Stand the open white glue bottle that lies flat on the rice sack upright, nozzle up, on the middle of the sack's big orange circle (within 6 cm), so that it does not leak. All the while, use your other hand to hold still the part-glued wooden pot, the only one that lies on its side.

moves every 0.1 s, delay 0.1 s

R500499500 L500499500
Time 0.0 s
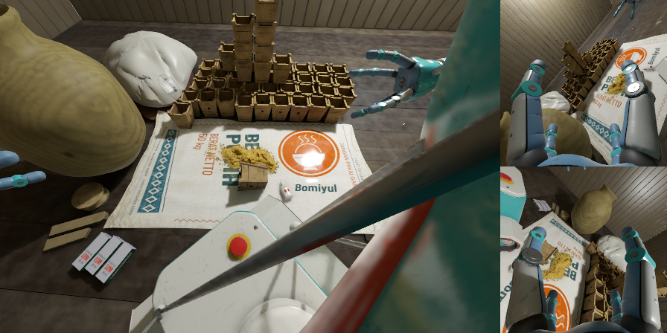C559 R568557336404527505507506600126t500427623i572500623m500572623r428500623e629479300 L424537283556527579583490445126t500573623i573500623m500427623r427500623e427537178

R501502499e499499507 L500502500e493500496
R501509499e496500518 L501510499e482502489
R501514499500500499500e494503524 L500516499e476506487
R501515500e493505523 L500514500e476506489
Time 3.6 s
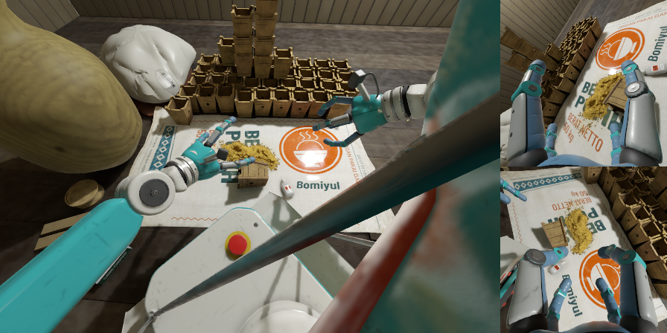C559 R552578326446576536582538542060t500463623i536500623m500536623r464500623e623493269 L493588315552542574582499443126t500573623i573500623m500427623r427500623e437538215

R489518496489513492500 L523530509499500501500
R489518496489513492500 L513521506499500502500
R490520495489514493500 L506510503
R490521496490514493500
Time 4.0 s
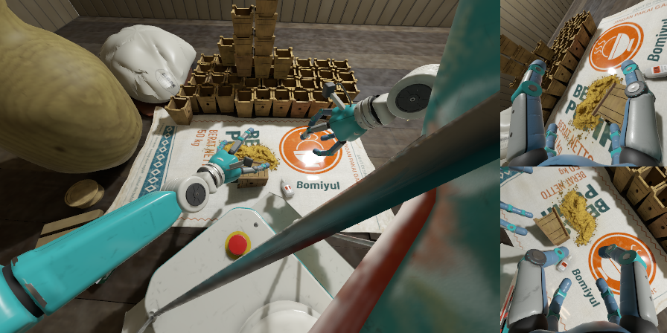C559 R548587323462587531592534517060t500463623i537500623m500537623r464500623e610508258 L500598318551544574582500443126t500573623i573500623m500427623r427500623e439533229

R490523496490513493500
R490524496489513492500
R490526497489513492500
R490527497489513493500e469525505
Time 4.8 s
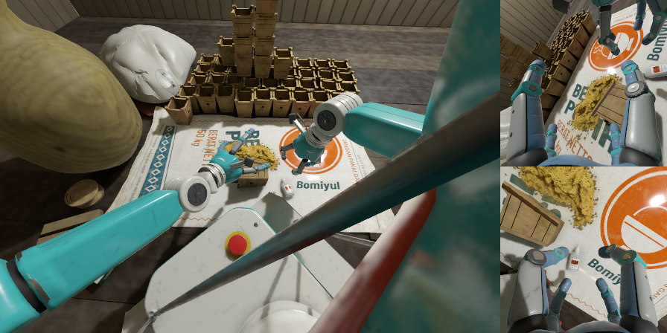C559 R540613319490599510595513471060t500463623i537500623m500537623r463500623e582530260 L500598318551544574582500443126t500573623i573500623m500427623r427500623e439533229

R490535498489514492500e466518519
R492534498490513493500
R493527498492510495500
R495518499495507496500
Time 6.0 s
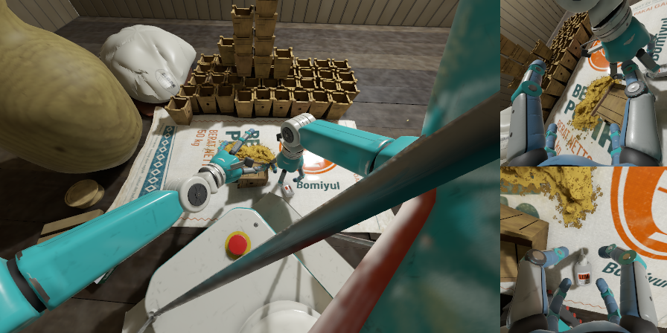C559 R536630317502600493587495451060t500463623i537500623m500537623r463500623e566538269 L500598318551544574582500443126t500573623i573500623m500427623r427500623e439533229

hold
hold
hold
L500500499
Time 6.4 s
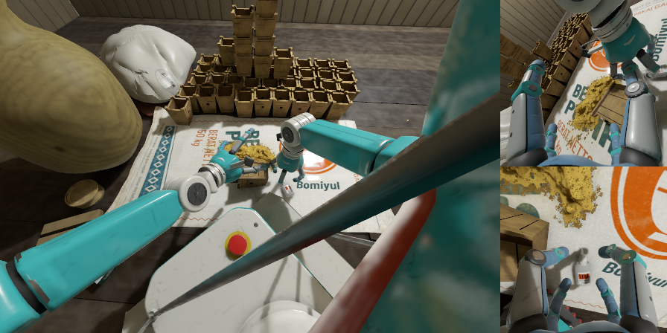C559 R536630317502600493587495451060t500463623i537500623m500537623r463500623e566538269 L500598318551544574582500443126t500573623i573500623m500427623r427500623e439533229

L500502499
L499504499
L499504499
L499504499
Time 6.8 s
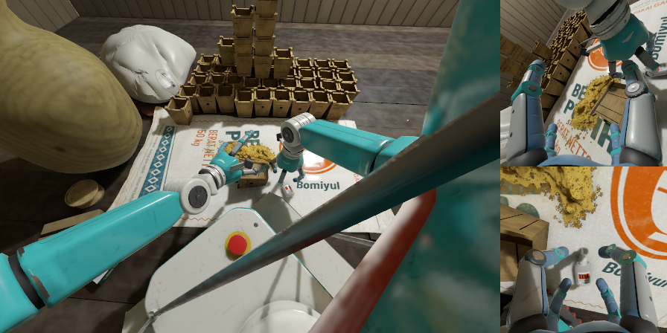C559 R536630317502600493587495451060t500463623i537500623m500537623r463500623e566538269 L500600317551544574582500443126t500573623i573500623m500427623r427500623e439532231

L500503499
L500503500
L500503500
L500504500
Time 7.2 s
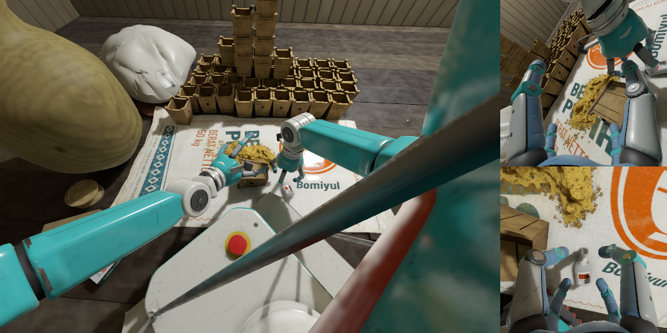C559 R536630317502600493587495451060t500463623i537500623m500537623r463500623e566538269 L500602317551544574582500443126t500573623i573500623m500427623r427500623e440531234

L500504500
L500503500
L500498500
L500496500
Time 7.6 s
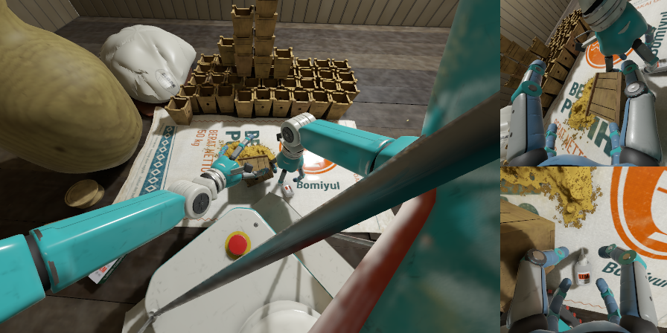C559 R536630317502600493587495451060t500463623i537500623m500537623r463500623e566538269 L500603317551544574582500443126t500573623i573500623m500427623r429500624e441530235

hold
hold
hold
hold
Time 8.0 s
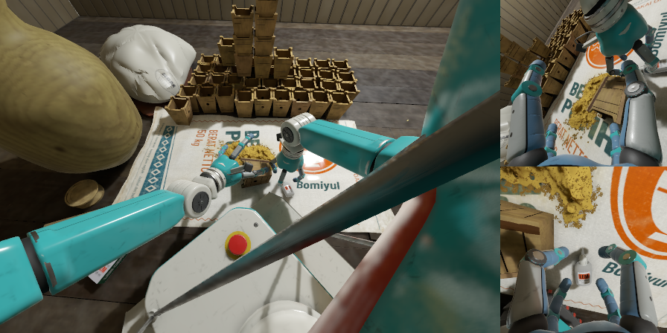C559 R536630317502600493587495451059t500463623i537500623m500537623r463500623e566538269 L500603317551544574582500443126t500573623i573500623m500427623r428500623e441530235

hold
R500500500 L499495498
R500501500 L497491498
R498501499 L496493499
R495501499 L498496499501500500500
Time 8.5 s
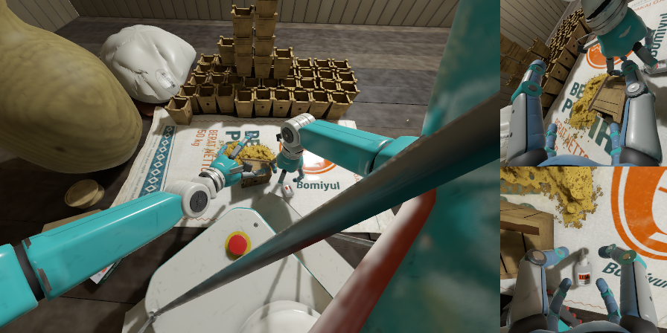C559 R536631317502600493587495451059t500463623i537500623m500537623r463500623e566538270 L499601317551544574582500443126t500573623i573500623m500427623r428500623e438532232

R493500498
R493499498
R493498498 L500499500
R493499498
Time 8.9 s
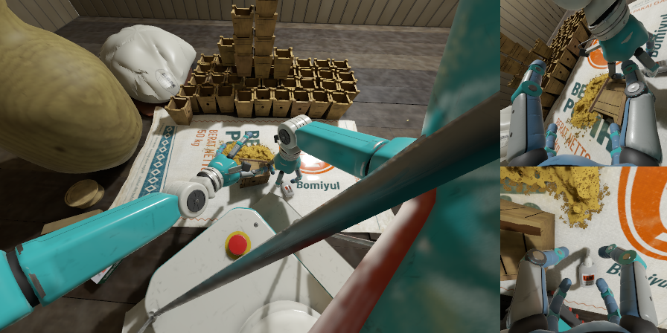C559 R533631316502600493587495451059t500463623i537500623m500537623r463500623e564538269 L499600317551543574582500443126t500573623i573500623m500427623r428500623e438532231

R493499498
R495499498
hold
hold
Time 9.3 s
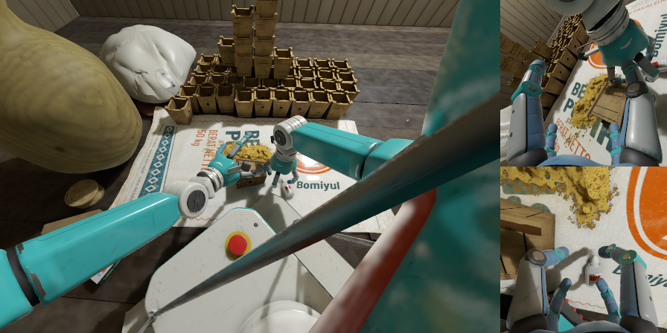C559 R530631316501600493587495451059t500463623i537500623m500537623r463500623e563538269 L499601317551543574582500443126t500573623i573500623m500427623r428500623e438532232

R505497500
R510496500
R514496499
R512497499
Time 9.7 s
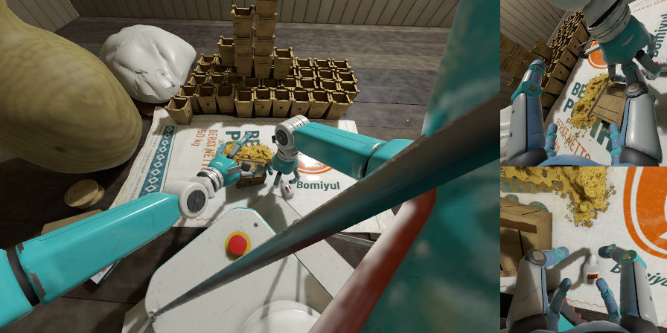C559 R533630316502600494587495451059t500463623i537500623m500537623r463500623e565538268 L499601317551543574582500443126t500573623i573500623m500427623r428500623e438532232

R508498500
R503499500
hold
hold
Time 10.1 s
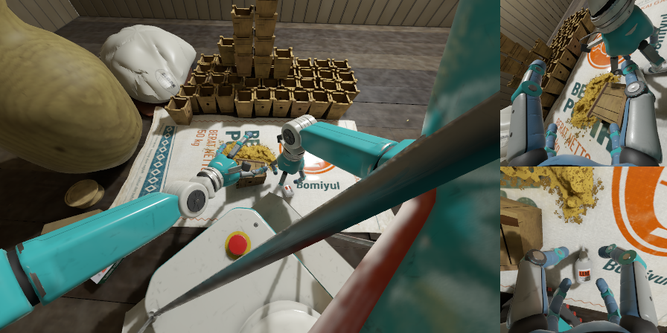C559 R536630315502600494587495451059t500463623i537500623m500537623r463500623e566537267 L499601317551543574582500443126t500573623i573500623m500427623r428500623e438532232

hold
hold
hold
R499499500
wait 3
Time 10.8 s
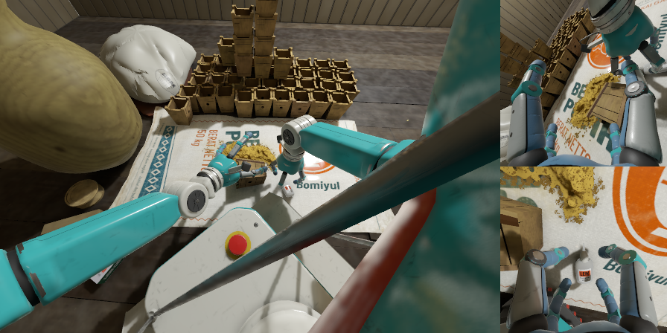C559 R536630315502600493587495451059t500463623i537500623m500537623r463500623e566538268 L499601317551543574582500443126t500573623i573500623m500427623r428500623e438532232

L502499502
L504500504
L505500505499499500500
L503501504
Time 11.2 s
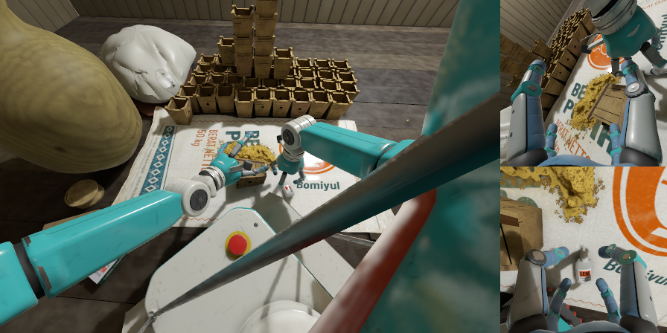C559 R536630315502600493587495451059t500463623i537500623m500537623r463500623e566538268 L500601318551544574583500444126t500573623i573500623m500427623r428500623e440531234

L502501503500500501500
hold
L500499500500500500500
hold
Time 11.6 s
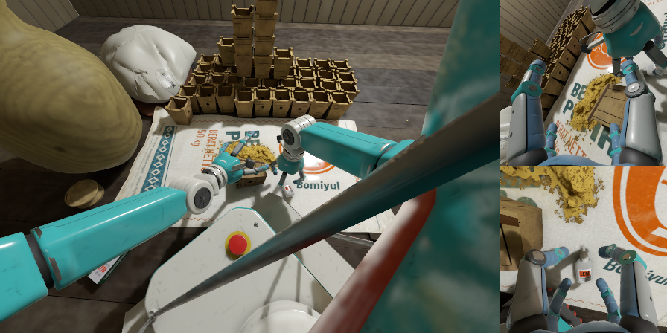C559 R536630315502600493587495451059t500463623i537500623m500537623r463500623e566538268 L500602319550544574583500444126t500573623i573500623m500427623r428500623e442530235

hold
hold
hold
L500499499
hold
L500499499
hold
L500499499
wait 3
L499499500
L499500499
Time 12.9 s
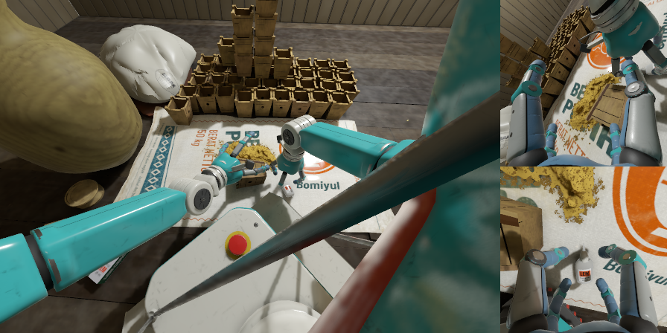C559 R536630315502600493587495451059t500463623i537500623m500537623r463500623e566538268 L500602319550544574583500444126t500573623i573500623m500427623r428500623e442530235

L500501499
hold
L500499500
L500499499
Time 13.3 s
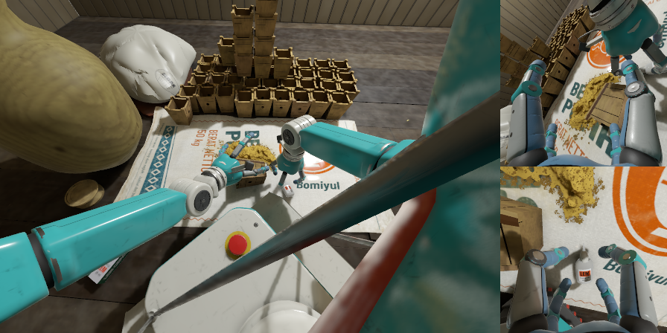C559 R536630315502600493587495451059t500463623i537500623m500537623r463500623e566538268 L500603318550544574583500444126t500573623i573500623m500427623r428500623e442529236

hold
L500499499
L499499499
hold
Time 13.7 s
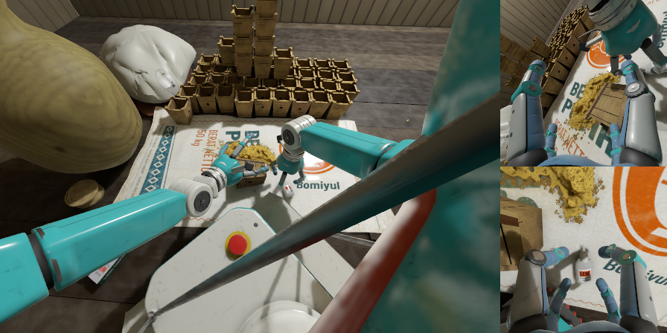C559 R536630315502600493587495451059t500463623i537500623m500537623r463500623e566538268 L500603318550544574583500444126t500573623i573500623m500427623r428500623e442530236

L500500499
hold
hold
Lr498500499
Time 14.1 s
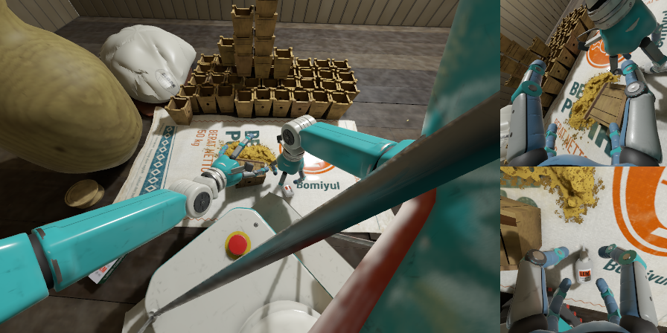C559 R536630315502600493587495451059t500463623i537500623m500537623r463500623e566538268 L500603318550544574583500444126t500573623i573500623m500427623r429500624e442530236

hold
Lr497500499
hold
R500504500500501500500
R501514500 Lr497500499
R501518500500502500500
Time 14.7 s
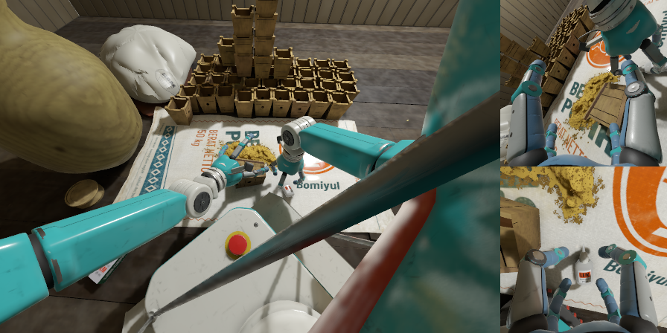C559 R536633315502600493586495450059t500463623i537500623m500537623r463500623e565538269 L500603318550544574583500444126t500573623i573500623m500427623r428500624e442530236

R501514500 L499499499
R500507501 Lr495500498
L500499500
L500499500r494500497
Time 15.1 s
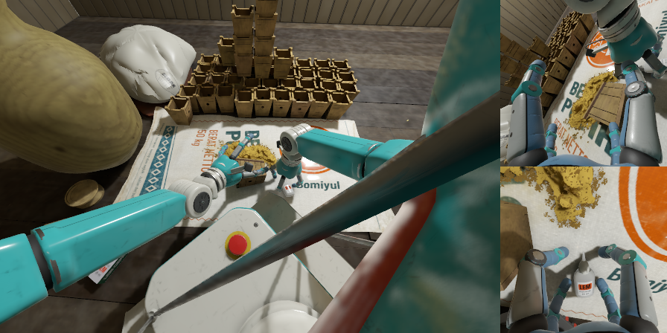C559 R536637315502600493586495449059t500463623i537500623m500537623r463500623e563539271 L500603318550544574583500444126t500573623i573500623m500427623r430500624e442530236

R500499500
Lr494500497
Lr493500497
hold
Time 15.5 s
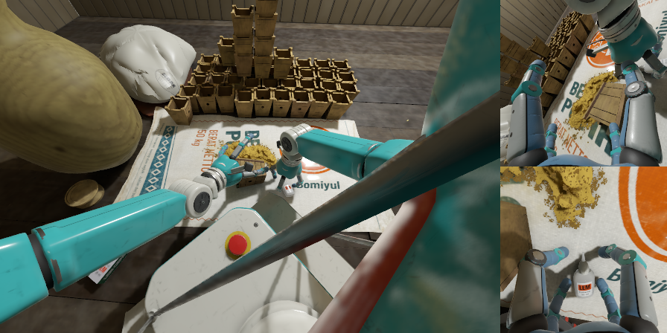C559 R536638315502600493586495449059t500463623i537500623m500537623r463500623e563539271 L500603318550544574583500444126t500573623i573500623m500427623r429500624e442530236

Lr493500497
hold
R500500500 Lr493500497
R500502500
R500504500500500499500 Lr490500496
R500504500
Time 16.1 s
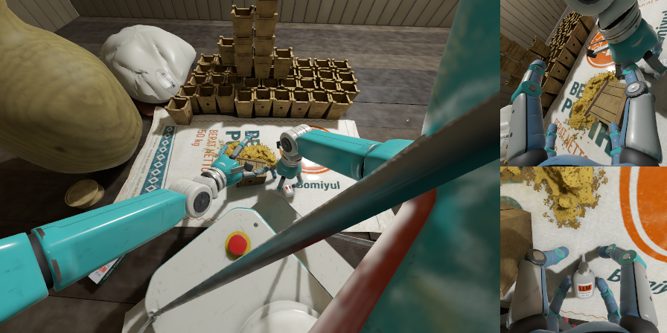C559 R536638315502600493586495449059t500463623i536500623m500537623r463500623e563539272 L500603318550544574583500444126t500573623i573500623m500427623r429500624e442529236

R500498499
hold
Lr491500496
R499499501500500501500 Lr493500497
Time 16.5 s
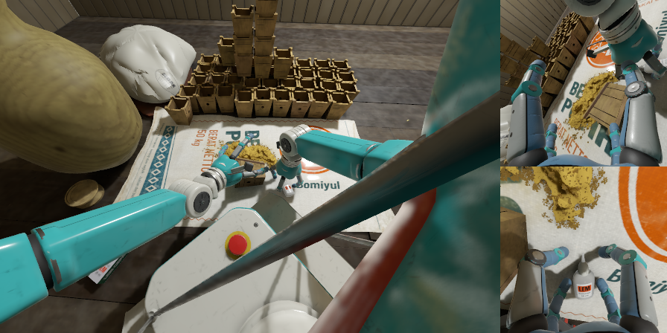C559 R536638315502600493586495449060t500463623i537500623m500537623r463500623e563539271 L500603318550544574583500444126t500573623i573500623m500427623r428500624e442530236

hold
R500499500
Lr494500497
L500498500r495500497
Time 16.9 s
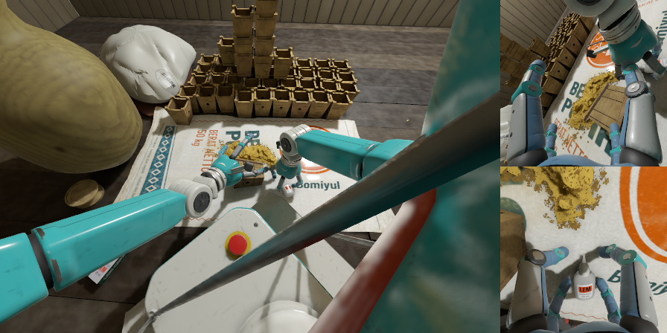C559 R536638315502600494586495449060t500463623i537500623m500537623r463500623e563539271 L500603318550544574583500444126t500573623i573500623m500427623r427500624e442530236

hold
hold
L500499499
hold
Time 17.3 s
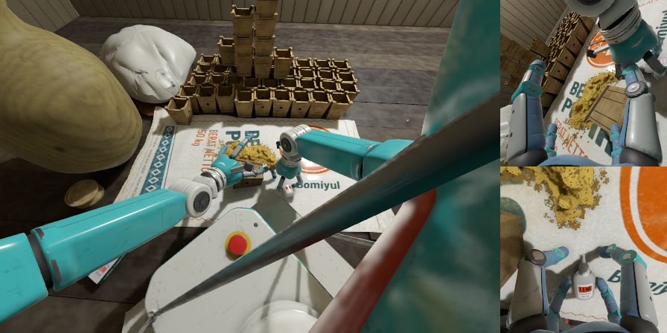C559 R536638315502600494586495449060t500463623i537500623m500537623r463500623e563539271 L499603318550544574583500444126t500573623i573500623m500427623r426500622e442530236

L500499500r497500499
Rt500504500i496500500m500495500r505500500
Rt500505500i495500500
R501499500t500505500i495500500m500495500r505500500
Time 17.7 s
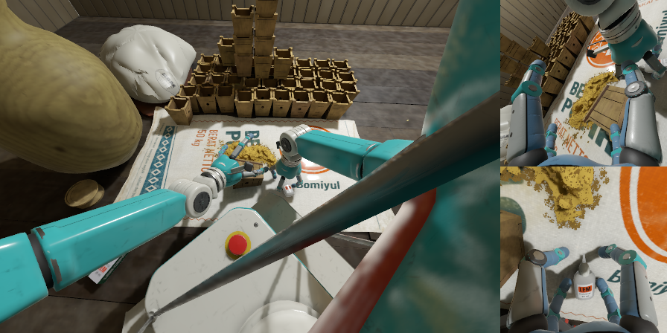C559 R536638315502600493586495449054t500466623i535500623m500534623r466500623e563539271 L499603318550544574583500444126t500573623i573500623m500427623r427500623e442529236

Rt500505500i495500500m500494500r506500500 Lr497500499
Rt500505500i495500500m500495500r505500500
Rt500502499i497500499m500497499r503500499
Rt500505498i491500497m500491497r509500497
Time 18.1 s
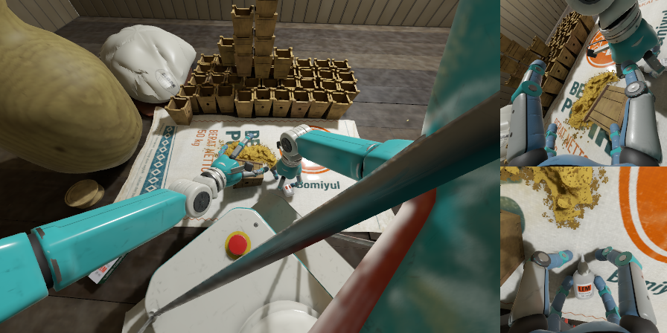C559 R536638315502600493586495449045t500472623i530500623m500530624r470500624e563539271 L499603318550544574583500444126t500573623i573500623m500427623r427500623e442529236

Rt500507498i489500497m500488496r512500496 Lr497500498
hold
Rm500489497r511500497
R500499500t500496502i506500502m500499500r501500500
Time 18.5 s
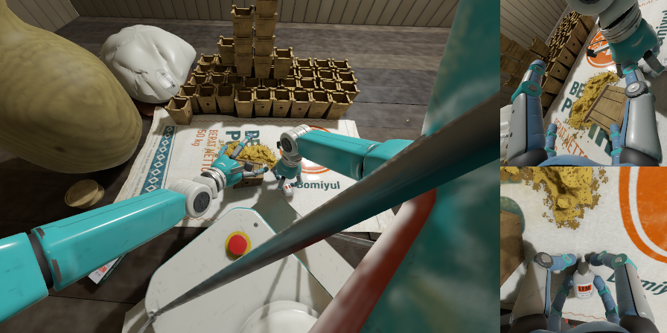C559 R536638315502600493586495449037t500478621i520500620m500529623r472500623e563539271 L499603318550544574583500444126t500573623i573500623m500427623r427500623e442529236

Rm500498500
Rr501500501
Lr498500499
Rm500496500r503500500
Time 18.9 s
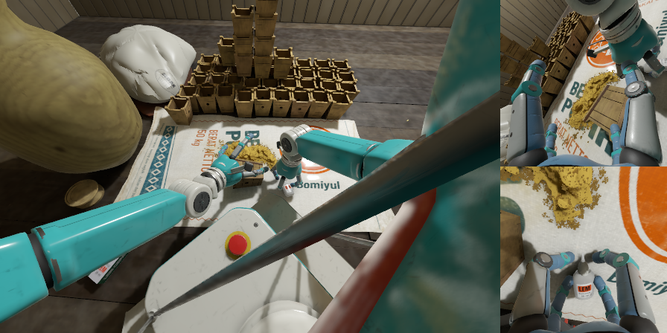C559 R536638315502600493586495449043t500473623i526500623m500530623r470500624e563539271 L499603318550544574583500444126t500573623i573500623m500427623r427500622e442529236

Rr504500499 Lr498500500
Rm500495500r505500499
R500496500501500500500m500495499
R500490499504500500500m500494499r505500499 Lr499500500
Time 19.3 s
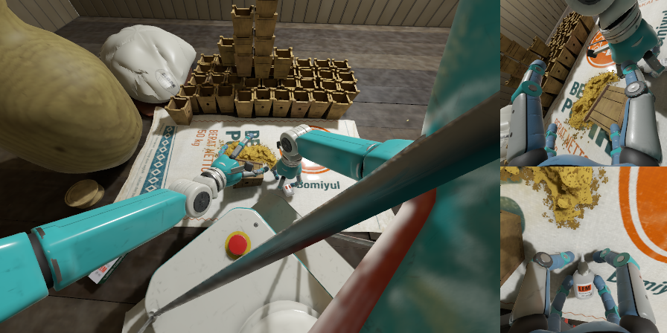C559 R536638315502600494586495449042t500473623i527500623m500529624r471500624e563539271 L499603318550544574583500444126t500573623i573500623m500427623r427500623e442529236

R500483500507501501500m500494498
R502477502510501503500r506500498
R505475507514501503500m500494498 Lr498500499
R509476513517502504500m500494498e505490472
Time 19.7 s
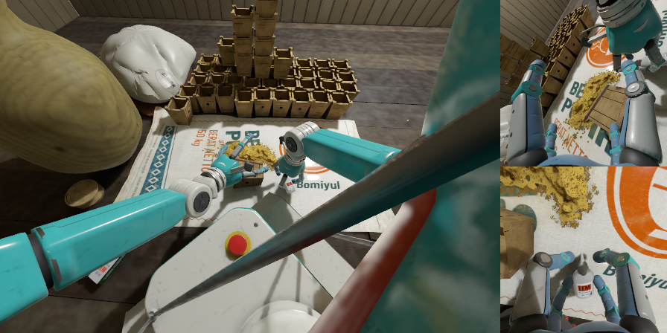C559 R537629317499600509585505448042t500473623i527500623m500529624r471500624e567536261 L499603318550544574583500444126t500573623i573500623m500427623r427500624e442529236

R513482521518502504500r506500498e502492478
R518489527519502504500m500493498r507500498e505495489 Lr498500498
R520495531519502504500e509497498
R522499533519502503500m500493497e508500504
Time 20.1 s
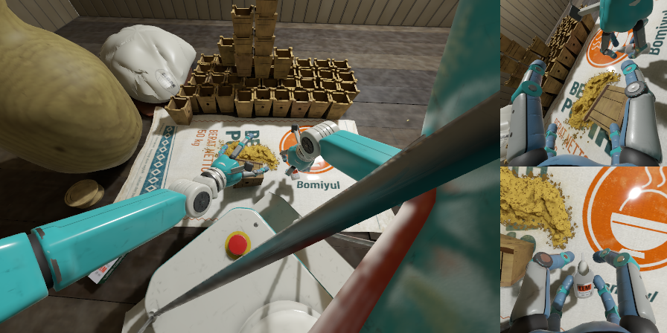C559 R544624329495593536583524450042t500473623i527500623m500529624r471500623e569533255 L499603318550544574583500444126t500573623i573500623m500427623r428500623e442529236

R523501535519502503500m500492497e501502507
R523502536519502504500r508500498e500504512 Lr500500501
R523503535519502504500
R523502534519502504500
